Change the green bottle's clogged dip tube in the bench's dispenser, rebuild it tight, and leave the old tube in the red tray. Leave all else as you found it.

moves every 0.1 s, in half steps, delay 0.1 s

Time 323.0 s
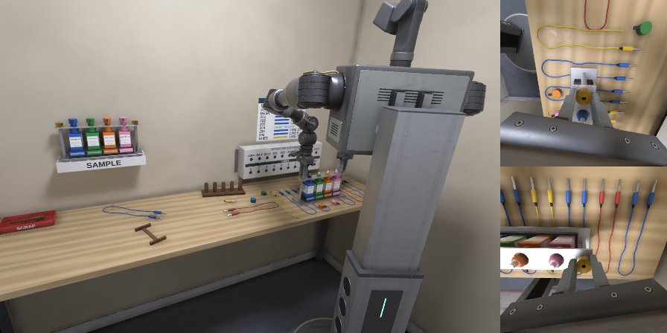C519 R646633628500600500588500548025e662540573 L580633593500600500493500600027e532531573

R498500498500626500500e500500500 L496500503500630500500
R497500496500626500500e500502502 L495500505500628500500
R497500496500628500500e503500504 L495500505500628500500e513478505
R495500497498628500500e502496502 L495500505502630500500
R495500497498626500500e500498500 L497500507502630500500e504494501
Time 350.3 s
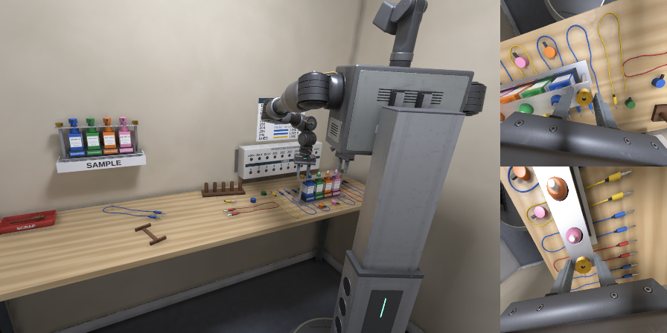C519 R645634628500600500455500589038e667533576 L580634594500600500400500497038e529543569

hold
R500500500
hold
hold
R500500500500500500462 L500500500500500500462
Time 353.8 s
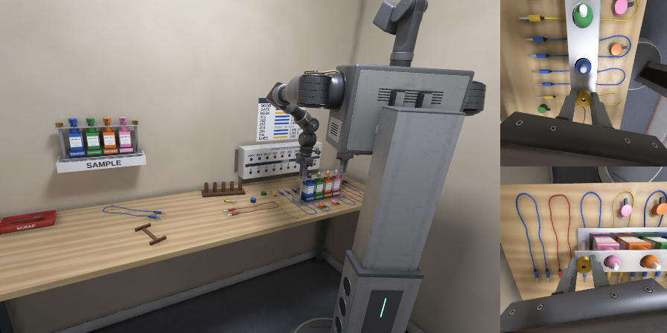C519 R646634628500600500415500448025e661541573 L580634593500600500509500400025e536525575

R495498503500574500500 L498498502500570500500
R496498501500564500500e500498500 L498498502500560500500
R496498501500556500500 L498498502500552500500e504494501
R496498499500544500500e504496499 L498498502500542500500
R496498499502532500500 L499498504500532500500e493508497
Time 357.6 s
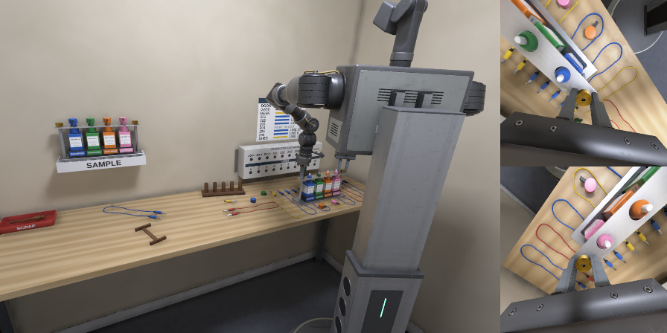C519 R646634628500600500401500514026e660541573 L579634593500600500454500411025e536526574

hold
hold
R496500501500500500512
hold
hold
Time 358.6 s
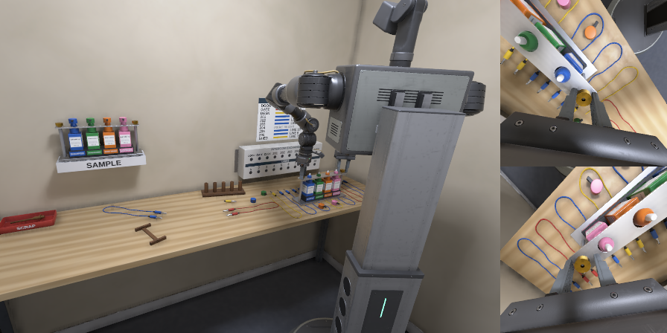C519 R645634628500600500402500481038e661541573 L579634593500600500454500411025e536526574

R500500500500384500500e500500500
R500500500500386500500e500500500
R500500500498386500500
R500500500498384500500
R502500502500408500500
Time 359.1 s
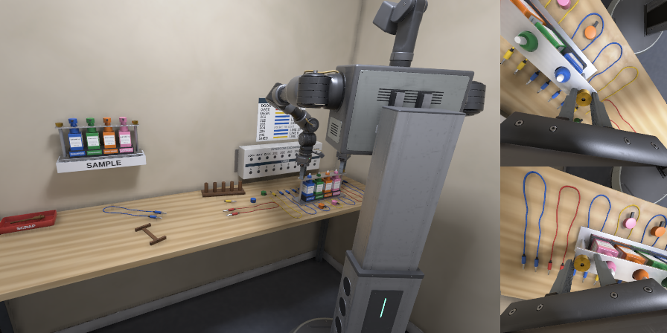C519 R645634628500600500462500407038e662539574 L579634593500600500454500411025e536526574

R502500500500450500500
hold
hold
hold
R500500500500500500462
hold
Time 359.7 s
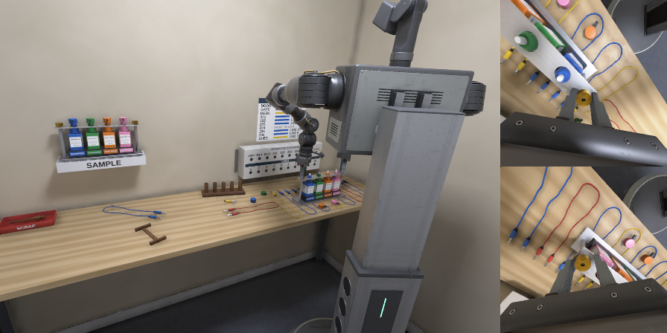C519 R645634628500600500483500401038e664538575 L579634593500600500453500411025e536526574

hold
hold
hold
hold
R500502500500508500500
R500502500500520500500
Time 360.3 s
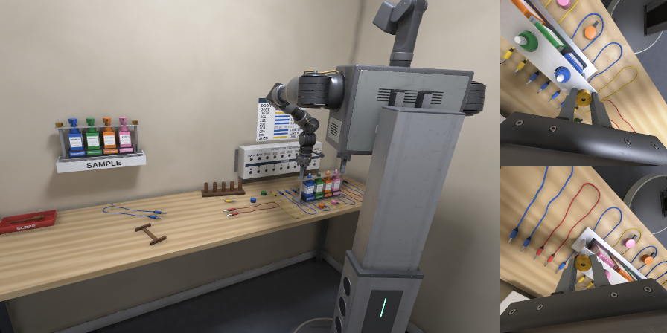C519 R645634628500600500482500402026e664538575 L579634593500600500453500411025e536526574

R500500500500544500500
R500500500500572500500
R498500498500590500500e484510493
R500500498500596500500e489508494
R500502498500586500500e500502500
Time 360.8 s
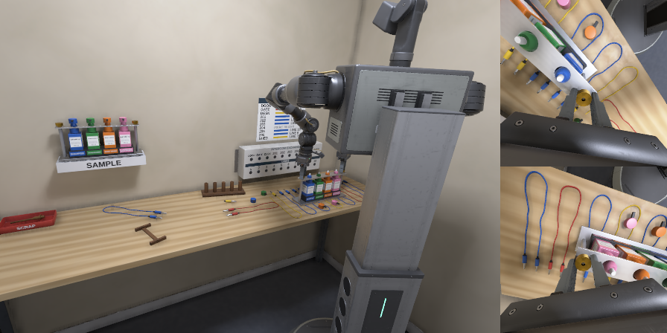C519 R645634628501600500433501426027e661540573 L579634593500600500453500411025e536526574

R499502496500574500500
R499500496498564500500e498500498
R498500498498552502500
R496500499500540502500e502500502
R498500498500534500500e504498501
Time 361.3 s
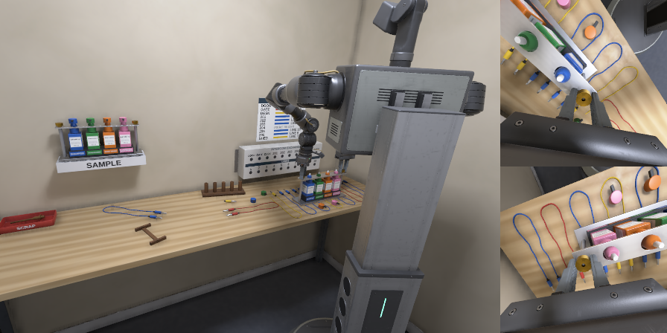C519 R646634628500600500406500466025e661540573 L579634593500600500453500412025e536526574

R498500498500524500500
hold
hold
hold
R496500499500504500520 L501498504500500500521
hold
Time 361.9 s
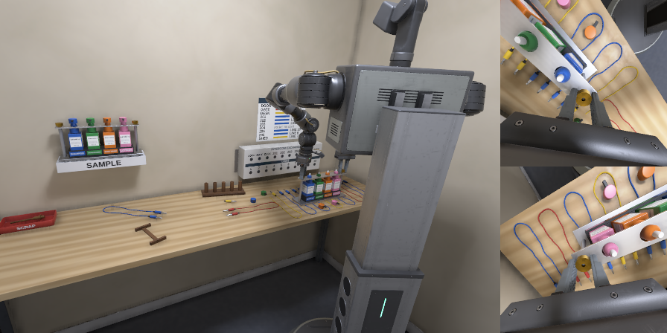C519 R646634628501600500403501475026e661540573 L579634593500600500453500412025e536526574

hold
R502500502
hold
L500500498
R500484498498498500500 L500490498
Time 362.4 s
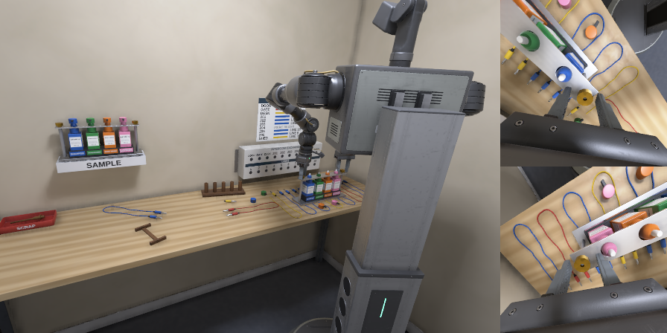C519 R645634628501600500403501476046e661540573 L580634594500600500453500412046e536526574

R500454498498492500500 L500474498
R497438495498468498500 L492466500500494498500
R491442484496434499500 L479474496499482496500
R479464466491406496500 L460492494496468493500
R468484453491396494500 L445510491496458489500
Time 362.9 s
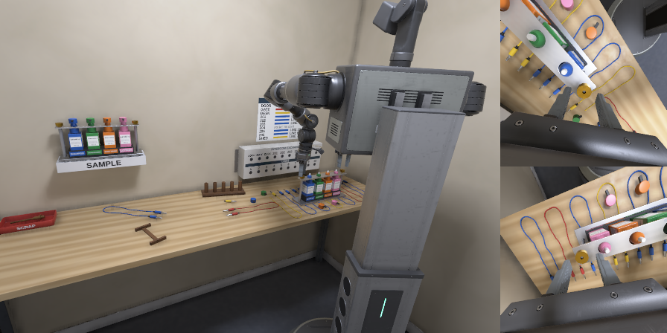C519 R644623626502600498414500449046e669530577 L577628593501600500460500408046e529523573

R458498445492394489500 L435520491495450487500
R456502444494394489500e480470502 L431524494497448486500
R458502443496394489500e478466500 L433524493499448486500
R462502443498394490500e478464502 L436524495501448485500
R460504443500394490500 L437524492502448487500
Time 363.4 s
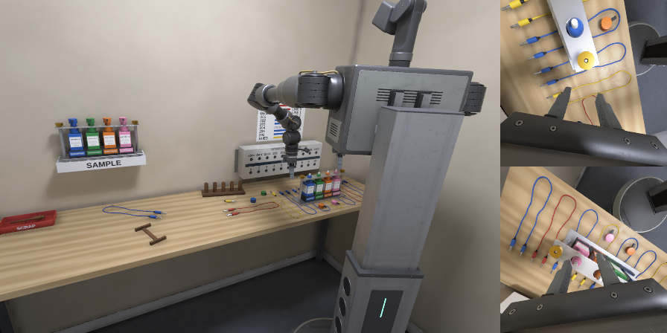C519 R634623613513599499488501401046e665522578 L561633592513599500502500400046e508529564

R458504445502396489500e477478497 L436522495503448487500
R457504448504394489500e481494498 L434524495503446487500
R455504448504394491500e493506497 L432524496505448487500
R452504446506394491500e500512498 L432524496505448487500
R453504448509396492500 L434522495508448488500
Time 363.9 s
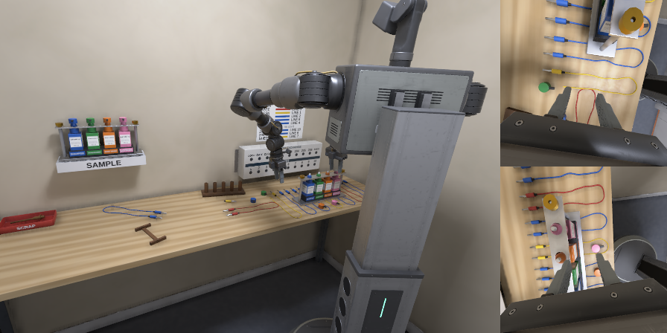C519 R624624599515598516571500430046e661521577 L545639590522597511545500411046e491534550

R453504448509394496500e500502500 L434522497508448490500
R450502447510394498500e504498501 L432522498510448490500
R450510447510394500500e517514503 L430524498510448490500
R451520449513394502500e521524502 L430524498513446491500
R461544459513402503500e533544501 L432528498513444493500
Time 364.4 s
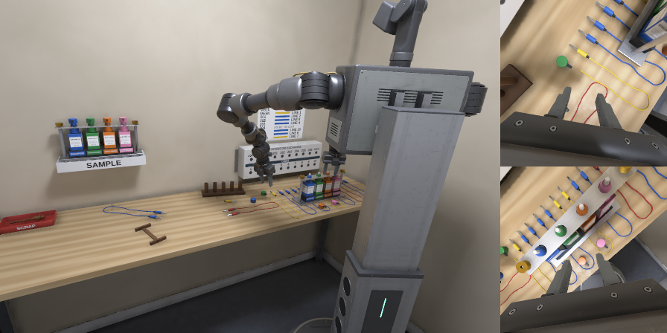C519 R612625586496595531599500513046e663523577 L528645590522593528580500439046e479539535

R475574477516416507500e550578496 L434532499515442493500
R488602492516442509500e567614486 L447538501515444495500
R496616501515472511500e564634473 L462544502513448495500
R501614504515492511500e547626462 L480544502512458498500
R501604504512500510500e534612456 L490540502510466498500
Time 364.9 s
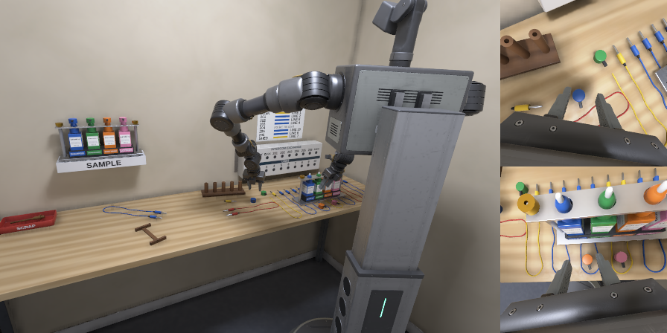C519 R606647582473590535579500561046e675548573 L515654590509588546598500482046e477548526

R501576504510502508500e525582462 L496528501506478501500
R502542502
hold
L500500500500500500500
hold
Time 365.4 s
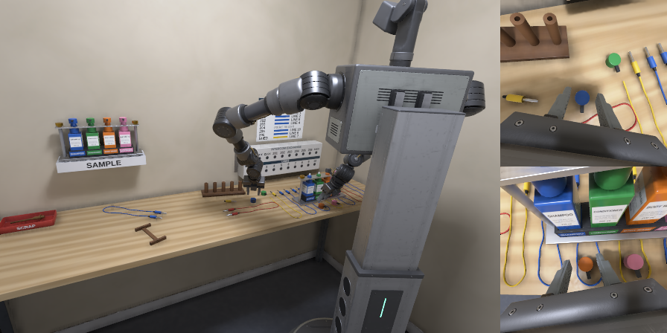C519 R607659582470587540580500560046e678559568 L514659590502587550600500495046e479551526

R500500500500498500500 L500500500500502500500
R500500498500490500500e512504500 L502498498500516500500
R502500498500480500500e524506499 L502498498500530500500
R504500497500474500500e532508497 L501500496500538500500
R504500499500474500500e532506496 L504500497500538500500
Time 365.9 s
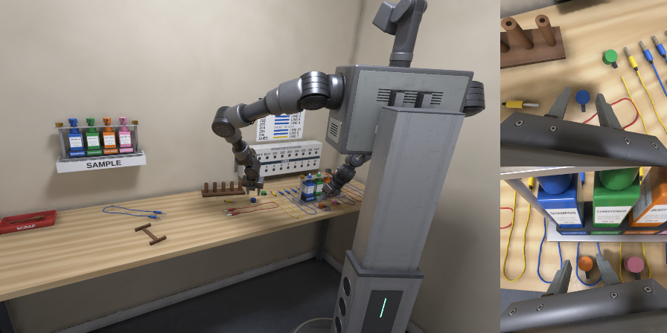C519 R607659582466587536573500569046e682559568 L514659589510587549598500479046e478550526

R502500500500482500500 L504500497502526500500
L502498500
hold
hold
L500500500
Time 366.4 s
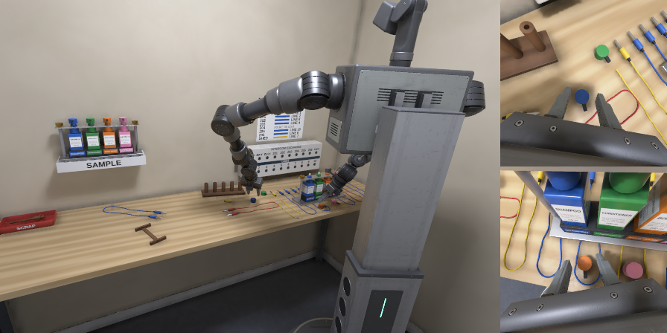C519 R607659582463587533567500574046e684560568 L514659589516586548595500468046e478549526

R500514498 L500514500
R497536496 L502536498
R497552495 L502552498
R498550498 L502552500
R500536498e496532480 L500536500500500500500
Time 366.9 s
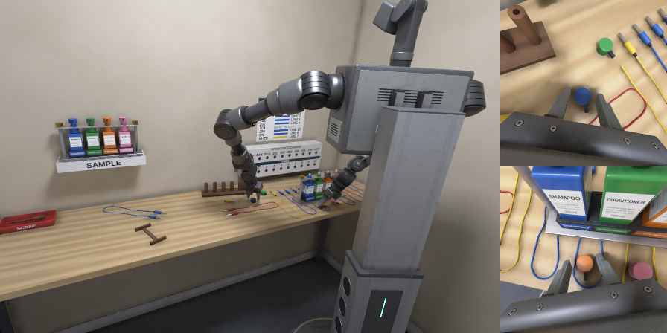C519 R606668582463587533567500574046e681565564 L514667589516586548595500468046e482555527

R500518498 L500518498
L500504500
hold
hold
R502502500500500500460 L500502500498500500460
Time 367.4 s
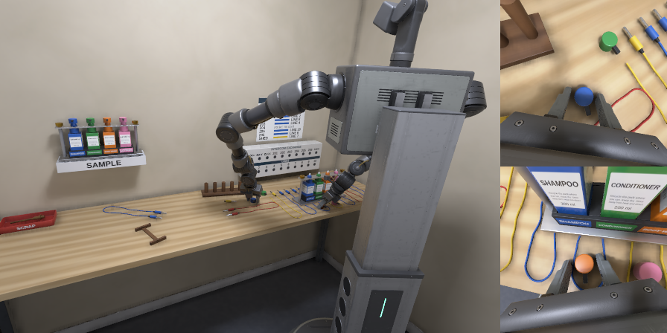C519 R606669582463586534567500574046e682568563 L514669589516586548595500468046e483557527

R502502500500500500460 L500502500498500500460
R502502500500500500460 L502502500500500500460
R502502500500500498461 L502502500500500500460
L500502500500500500469
hold
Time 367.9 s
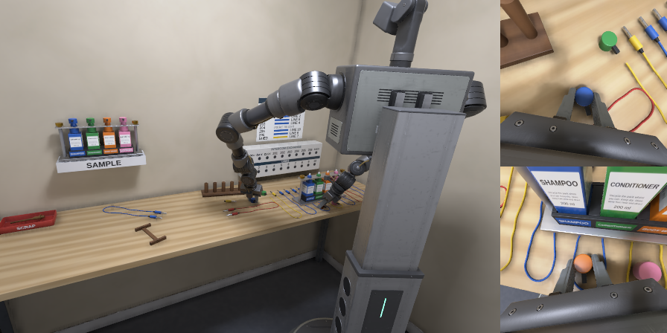C519 R606669581463586534567500574030e682568563 L515669589516586548595500468030e483557527

hold
hold
R500488500498500500500 L506474499
R500470500 L519444494
R500452502500502500500 L547426488500496500500
R502444500 L575428477500492500500
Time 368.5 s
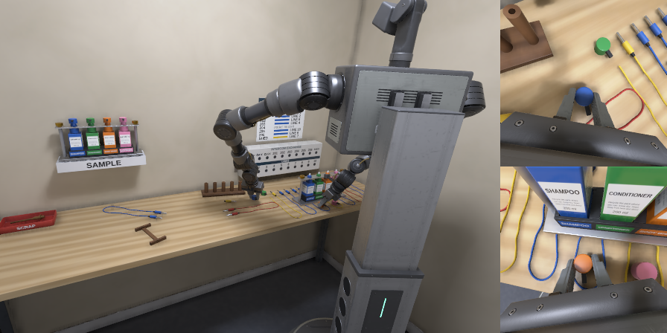C519 R606665582463587534567500574030e684565565 L518661588516587548595500469030e479551526

R502438500500506500500 L592430471500492500500e496476511
R502434502500506500500 L596432472500492500500
R504432507500508500500 L595432476500492500500
R509434513500508500500 L596432480500492500500
R514438520500508500500 L595432487500492500500
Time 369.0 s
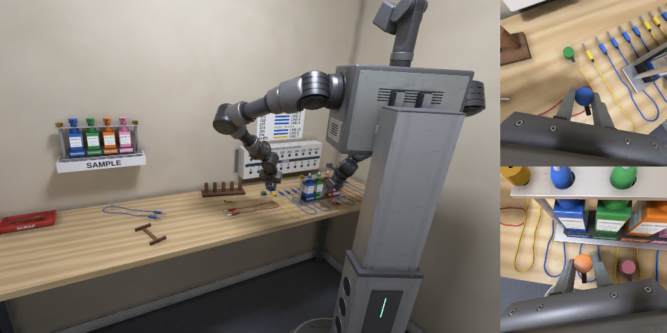C519 R607649583465586536571500570030e688556569 L541644582512586549597500476030e480548530

R522442530500508500500 L596430492500492500500
R526446538500506500500 L598430500498492500500e564490585
R529452543500506500500 L598430509498490500500e589482606
R534458546500506500500 L596432519498490500500e612474616
R534460546500506500500 L593432526500490500500e630464614
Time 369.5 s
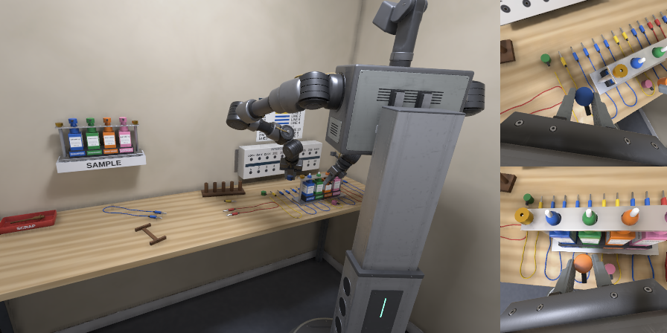C519 R614636592467586538575500566030e694547573 L565627582509586550599499483030e497545551

R534460546500506500500 L592432530500490502500e642442614
R534462546500506500500 L592436532498490502500e654414603
R534462546500506500500 L592454532498488502500e660404586
R534462546500506500500 L586482531498486502500e650414563
R531466541500506500500 L557528521500488502500e602476530
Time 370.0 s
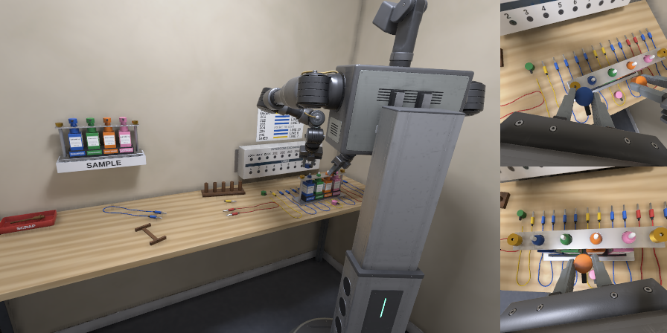C519 R622626603469586539578500562030e701539575 L588614590504586550600500492030e532527573

R523472534 L524558509500490500500e546526505
R512484518500504498500 L500554500
R500492508
hold
hold
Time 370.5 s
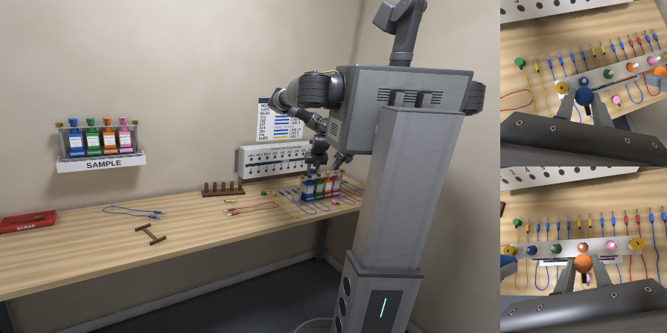C519 R625623608470587540580500560030e703535575 L590623591502586550600500496030e538531574

hold
L502500500
hold
R500500498
hold
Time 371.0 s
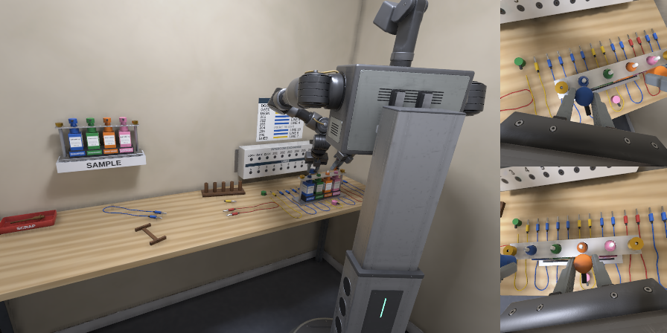C519 R625623608470587540580500560030e703535575 L591623591502586550600500496030e538531574

R502500500
hold
R502500500
hold
hold
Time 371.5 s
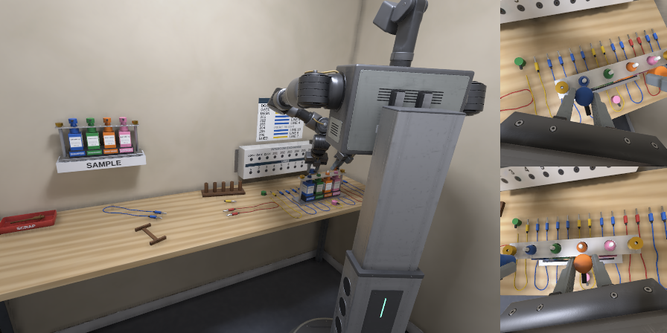C519 R626623608470587540580500560030e703535575 L591623591502586550600500496030e538531574

hold
hold
hold
hold
R484504520 L501502524
R469510537502500502500 L501506545
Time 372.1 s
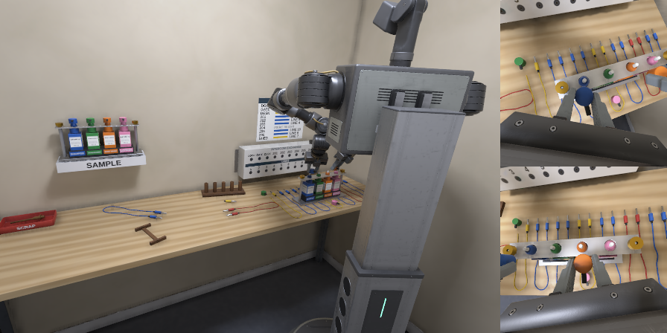C519 R625623609470587540580500560030e702536575 L591623592502586550600500496030e538531574

R466516542 L500512549
R473518530 L499516535
R487512515 L500512518
hold
hold
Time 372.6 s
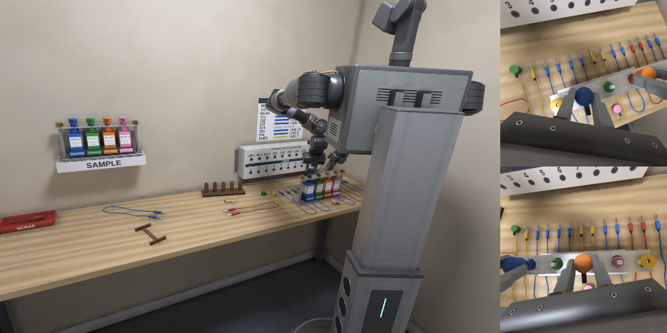C519 R619626615470586541580500560030e696538576 L591626600502587550600500496030e536532573

hold
R500500500
hold
hold
R498500500
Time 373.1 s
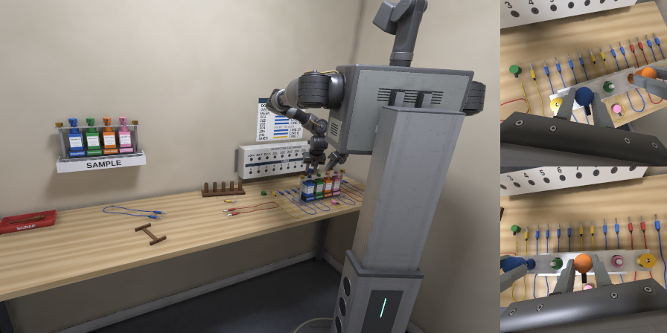C519 R619626615470586541580500560030e696538576 L591626600502586550600500496030e536532573

R498500500
hold
L498500500
hold
hold
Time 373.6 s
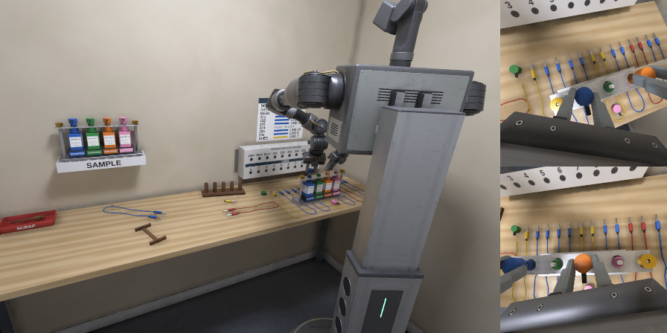C519 R619626615470586541580500560030e696538576 L590626600502586550600500496030e536532573

R500502500 L500502498
R500506500 L502506498
R500510498 L500512500
R500512498 L500514500
hold
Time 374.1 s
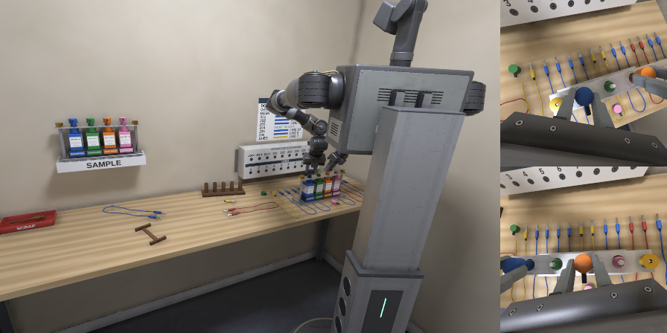C519 R619628615470586541580500560030e695539576 L591627600502586550600500496030e536534573

R500504500
hold
hold
R500510500 L500508500
R500518500 L500516500
R500524500 L498522500
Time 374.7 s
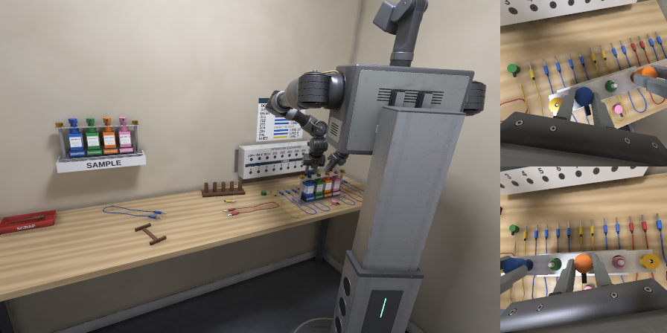C519 R619628615469586542580500560030e695540575 L591628600502586551600500496030e536535573

R500530500 L498528498
R500536500 L498534500
R500542500 L498538500
hold
R502534500
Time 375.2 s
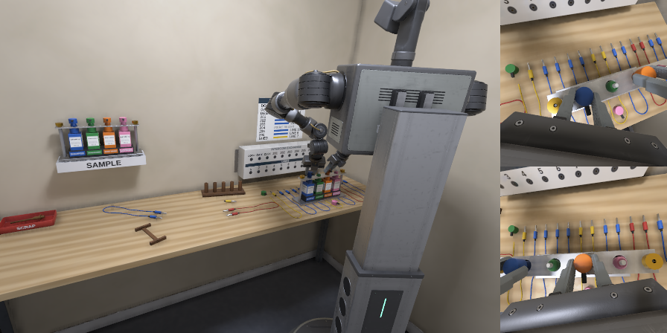C519 R619630615469584543580499559030e695542575 L591630600502585553600500496030e535536572

hold
L496532501
hold
hold
R500524500 L496522501
R500514500 L498512500
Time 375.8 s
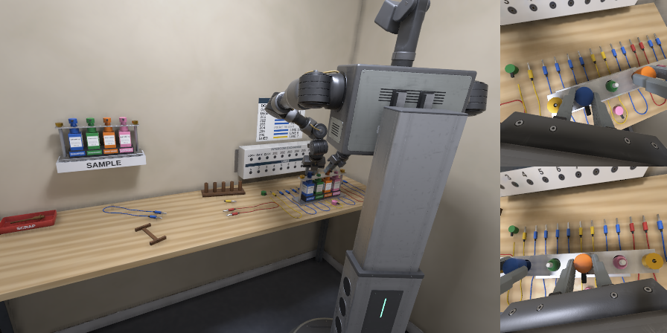C519 R619630615469584543580499559030e696542575 L591630600502585553600499496030e535537572

R498502502 L498502500
R498494500 L498494500
R500492498
L500494498
hold
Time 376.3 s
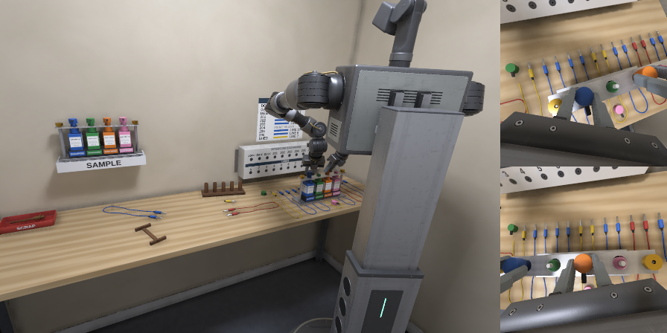C519 R619630616470586541580500560030e695541575 L590629600502587550600499496030e535535572

R500494498
hold
hold
R500494498500500500516 L501494496500500500516
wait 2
L499498496
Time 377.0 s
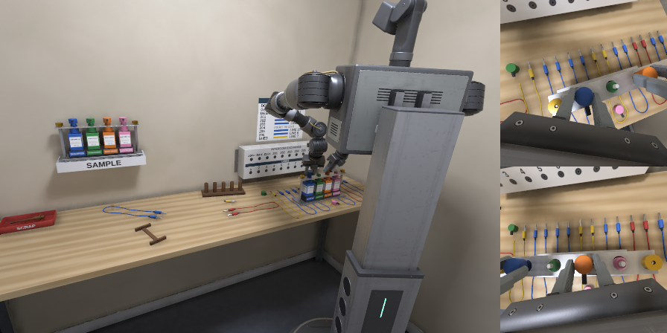C519 R619629616470586541580500560046e695540575 L590629600502587550600500496045e535535572

hold
hold
R500492500 L500488502
R500474500 L500458500e504464509
R504464491e507474507 L498426500
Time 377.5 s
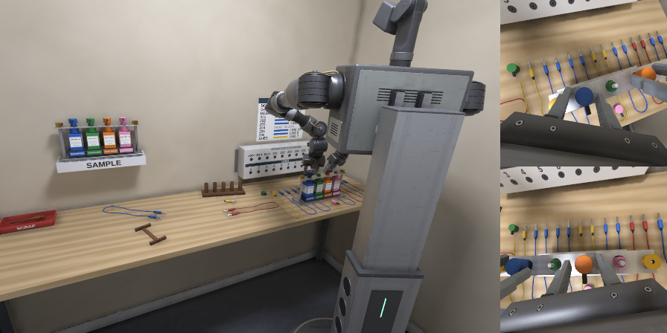C519 R619628615470586541580500560046e695539576 L590627600502587550600500496046e535532573

R513470473e519476504 L492408500
R521484453 L469430506
R527496441 L438488515
R528510435 L415540522
R526522438 L407566523
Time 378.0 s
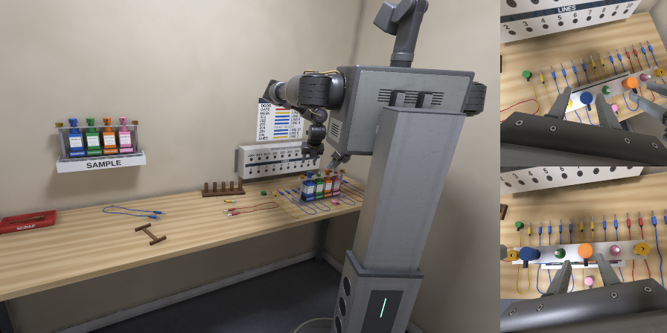C519 R623623606470586541580500560046e703536575 L583615602502587550600500496046e524525572

R521536445 L409574523
R519550455500498500500 L413574522
R516564466 L414574520e439534461
R511570482 L414574520
R504574491 L413574522
